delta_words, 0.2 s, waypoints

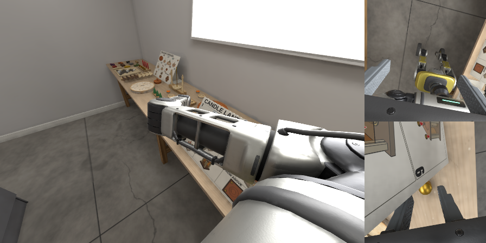R 6 506 504, 0 100 -1, -82 0 -57, 40. L -277 -42 45, 0 100 0, 82 0 57, 110. Base. Head -35 40. Camera 1372, 0 64 77, 100 0 0

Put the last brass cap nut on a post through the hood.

R down 32 tipaway 0 L left 1 B500500500
